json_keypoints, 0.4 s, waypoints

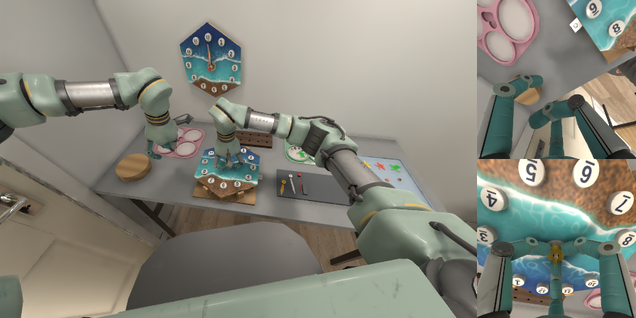R 504 -31 59, 0 0 -100, 51 86 0, 18, tips 0 -18 132, 15 8 132, -15 8 132. L 519 177 151, 10 16 -98, -49 -85 -19, 46, tips 0 -28 102, 28 -16 147, -28 -16 147. Base. Camera 104 -11 561, 64 -10 -76, -15 -99 0
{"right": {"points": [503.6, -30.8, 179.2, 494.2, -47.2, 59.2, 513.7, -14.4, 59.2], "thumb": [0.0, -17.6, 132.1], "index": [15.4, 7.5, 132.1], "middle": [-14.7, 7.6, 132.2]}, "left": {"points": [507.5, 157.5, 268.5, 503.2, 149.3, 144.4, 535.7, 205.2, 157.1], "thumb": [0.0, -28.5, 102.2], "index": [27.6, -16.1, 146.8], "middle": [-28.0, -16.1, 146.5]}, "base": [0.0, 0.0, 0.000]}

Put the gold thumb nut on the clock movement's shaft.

{"right": {"points": [504.6, -29.6, 179.0, 503.0, -52.5, 59.0, 506.6, -6.7, 59.0], "thumb": [0.0, -21.4, 132.2], "index": [19.1, 10.0, 132.5], "middle": [-18.5, 9.8, 132.6]}, "left": {"points": [507.4, 157.2, 268.5, 503.3, 149.1, 144.4, 535.7, 204.9, 157.1], "thumb": [0.0, -28.3, 101.8], "index": [27.5, -16.5, 146.7], "middle": [-27.9, -16.9, 146.8]}, "base": [0.0, -0.1, 0.000]}
